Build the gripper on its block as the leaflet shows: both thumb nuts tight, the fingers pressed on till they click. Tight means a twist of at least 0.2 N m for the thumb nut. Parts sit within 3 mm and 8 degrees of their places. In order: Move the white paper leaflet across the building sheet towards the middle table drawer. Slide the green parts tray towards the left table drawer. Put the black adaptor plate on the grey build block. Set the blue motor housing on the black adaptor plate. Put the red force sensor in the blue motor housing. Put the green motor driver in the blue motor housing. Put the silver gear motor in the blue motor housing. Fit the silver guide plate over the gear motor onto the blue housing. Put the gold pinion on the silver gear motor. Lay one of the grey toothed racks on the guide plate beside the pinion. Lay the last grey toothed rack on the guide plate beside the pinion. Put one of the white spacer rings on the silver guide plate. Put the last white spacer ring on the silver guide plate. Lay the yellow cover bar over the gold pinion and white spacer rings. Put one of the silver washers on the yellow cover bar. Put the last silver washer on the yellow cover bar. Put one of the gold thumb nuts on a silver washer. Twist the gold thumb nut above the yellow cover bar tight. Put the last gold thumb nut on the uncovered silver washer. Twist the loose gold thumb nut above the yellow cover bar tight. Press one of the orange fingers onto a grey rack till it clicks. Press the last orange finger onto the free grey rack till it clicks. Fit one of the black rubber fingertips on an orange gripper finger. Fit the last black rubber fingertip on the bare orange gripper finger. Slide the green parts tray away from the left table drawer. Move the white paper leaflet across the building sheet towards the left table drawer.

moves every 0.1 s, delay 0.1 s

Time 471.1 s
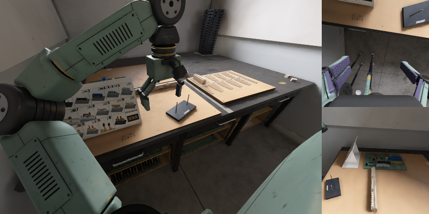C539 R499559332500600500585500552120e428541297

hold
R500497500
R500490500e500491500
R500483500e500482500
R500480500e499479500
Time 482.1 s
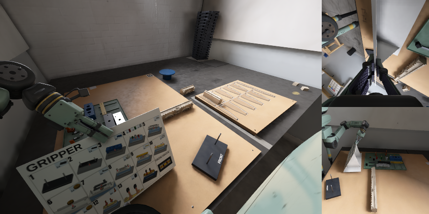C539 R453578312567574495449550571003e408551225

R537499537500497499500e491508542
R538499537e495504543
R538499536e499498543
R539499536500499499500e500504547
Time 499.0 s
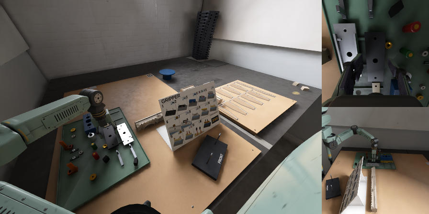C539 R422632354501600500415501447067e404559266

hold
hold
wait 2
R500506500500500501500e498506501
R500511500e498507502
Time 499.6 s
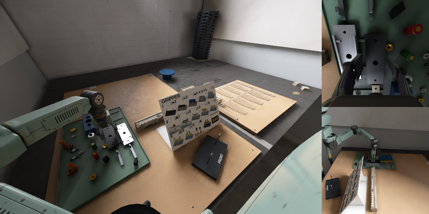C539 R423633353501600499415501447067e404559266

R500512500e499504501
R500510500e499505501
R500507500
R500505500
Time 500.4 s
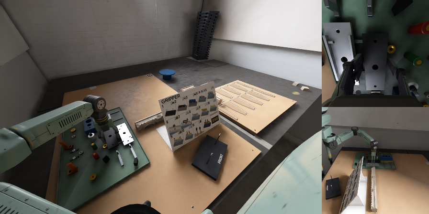C539 R422639353500600499415500447067e403563266

hold
hold
hold
hold
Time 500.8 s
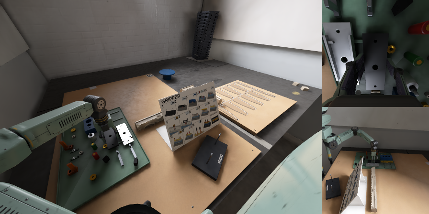C539 R422639353500600499415500447058e403563266

hold
hold
hold
hold
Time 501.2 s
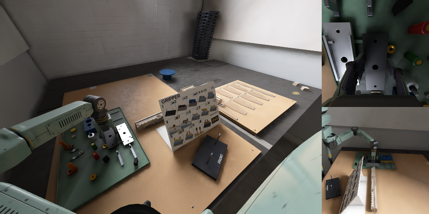C539 R422639353500600499415500447058e403563266

R500490499
R502479499
R508469499500502500500
R516463498500504500500
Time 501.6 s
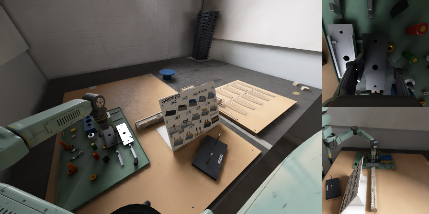C539 R423635353500600499415500447058e404560266

R529460496500508500500e503491501
R539459494500511500500e502496504
R543460493499511500500e506488507
R546459493499512500500e507490512
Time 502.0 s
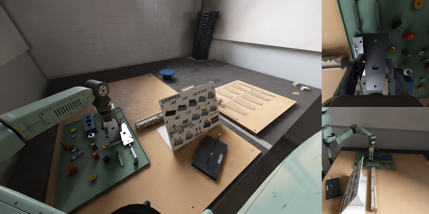C539 R435618351500600500410500457058e405556265

R546459493500512500500e506497516
R546458493500512500500e509491517
R545459493499512499500
R546458493499512499500
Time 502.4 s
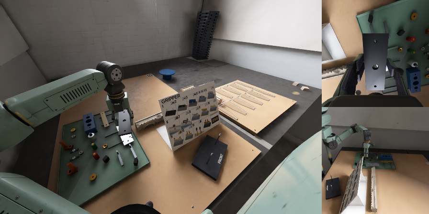C539 R455599348499600500403499474058e409551271

R546458493500512500500
R547459493500512500500
R548465493500512499500e519492530
R552472493500514499500e520499536
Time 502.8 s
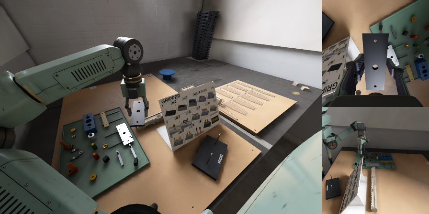C539 R475581345499600500400499492058e417541279

R555486492499515500500e524495534
R558498491499515500500
R558511491500515500500e525507538
R555522491501514499500e524517541
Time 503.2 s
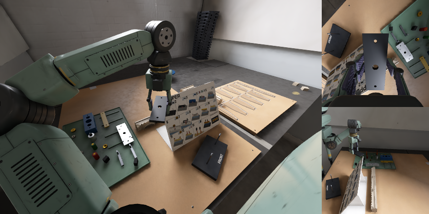C539 R499574341499600499401499514058e427539294

R552531492500514499500e525515536
R549535493500513499500
R548536493500512499500
R548537493500513499500
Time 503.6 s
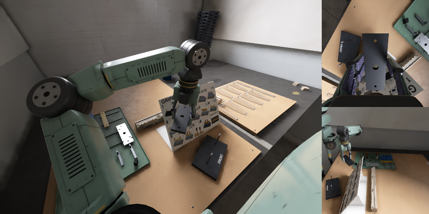C539 R522586338499600500406499535058e439544310

R548537493501513499500
R545535493501511499500
R538530493500510499500
R531525495500508499500
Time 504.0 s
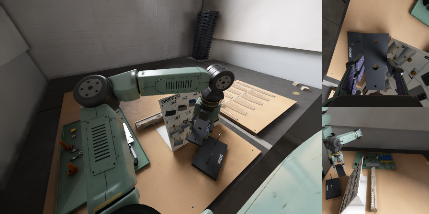C539 R543602334499600500414499552058e455548322

R520517498500505499500
R512511499500503499500
R505505500
hold
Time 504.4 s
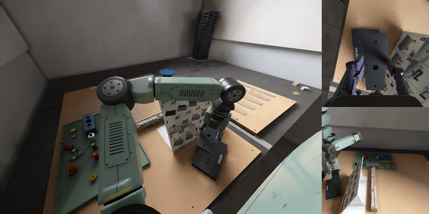C539 R553611333499600500419499559058e463552327

hold
hold
hold
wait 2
R506500496501501500500
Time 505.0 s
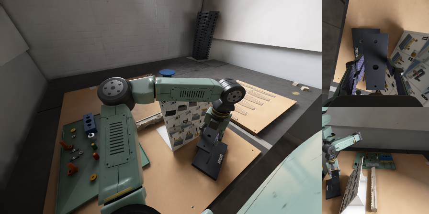C539 R553611333499600500419500559058e463552327

R513501492
R517501489501501499500e515503505
R518501488500501499500e516511508
R513503491e513514508
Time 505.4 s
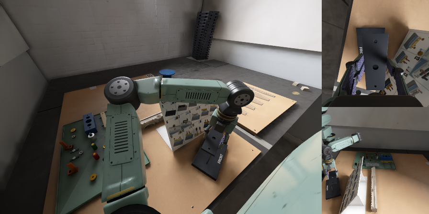C539 R559611329500600501420499560058e468552328

R507505495e507513506
R503506498e502509504
R501505499
R500504500
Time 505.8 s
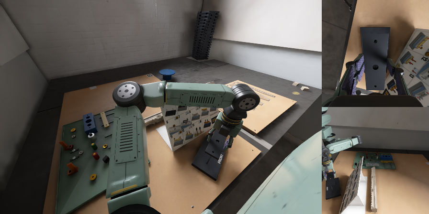C539 R562614327500600501421500561058e472557331

R500504500
hold
hold
hold
R499504500
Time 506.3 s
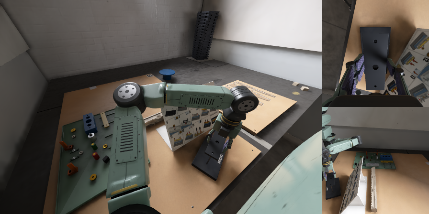C539 R562615327500600501421500561058e472558331

R499508500
R500509500
R500507500
R500504500
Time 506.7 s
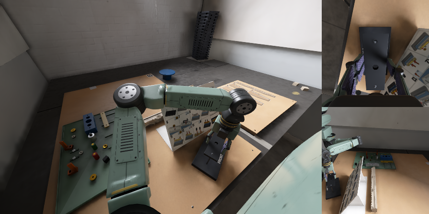C539 R562618327500600501420500561058e471559332

hold
hold
hold
R501502500
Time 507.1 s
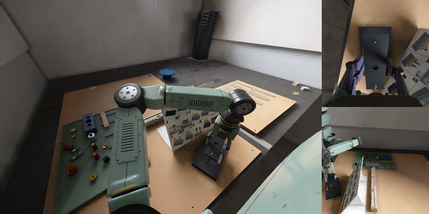C539 R562619327500600500421500561058e472560332

R501501501
R502501501501500499500
R502499501
hold
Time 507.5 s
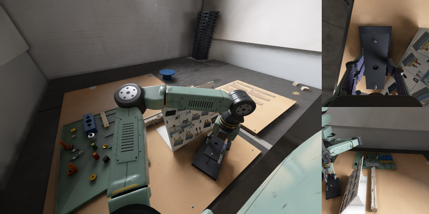C539 R562619327500600501420500561058e472560332

hold
R500499501
R499500500
hold
hold
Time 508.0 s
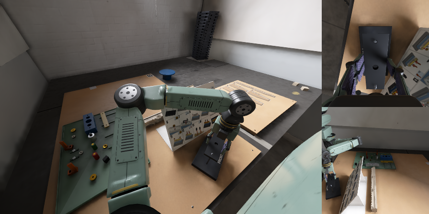C539 R562619327500600501421500561058e471560332

hold
R500507500
R500515500
R500522500
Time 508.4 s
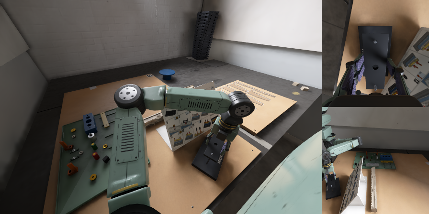C539 R562621327500600501421500561058e471560332

R500526500
R500528500
R500525500
R500519500
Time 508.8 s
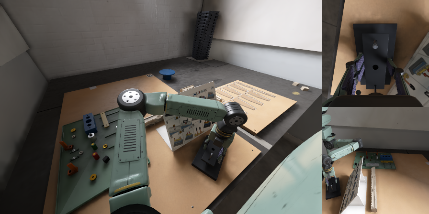C539 R562633327500600501421500561058e472565333

R500512500
R499508500
R500505500
R500502500
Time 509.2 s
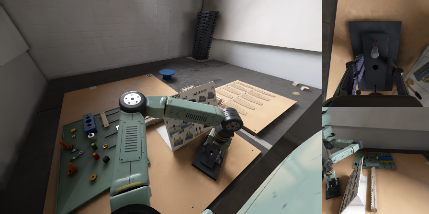C539 R562638327501600501421500561058e472568334

hold
hold
R500501500499500501515
R500501500499500501505
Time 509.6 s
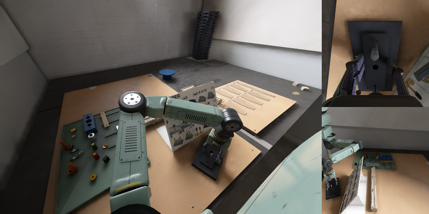C539 R562638327501600502421500561058e472568334

hold
hold
R500495500
R500485500
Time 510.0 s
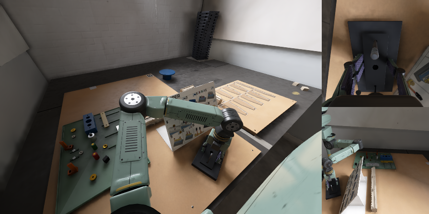C539 R562639327500600501421500561063e472569334

R497474500
R493464499500499500500
R487457498500498500511e487482492
R481454498500497500500e481482490
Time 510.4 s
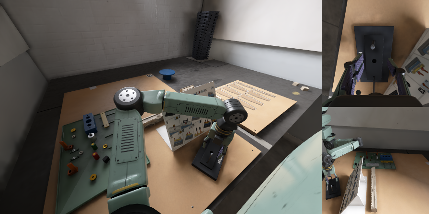C539 R560625327501600501420500560063e470563332

R471459497500495500500
R462472496500494501500
R455487496499492501500
R450502497499491501500
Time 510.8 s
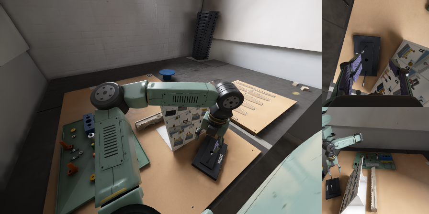C539 R546610326501600502416500554074e458556326

R446509498500491501500
R445509499500491501500e450512471
R444506500499490500500
R444505501499490500500
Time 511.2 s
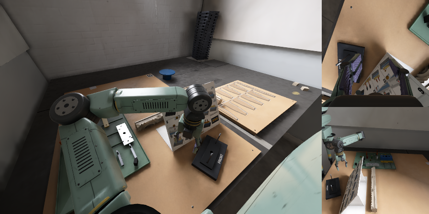C539 R523613325500600502409500541074e436559315

R444505503499490501500
R444505505500490501500
R446505507500490501500
R445505508500490501500
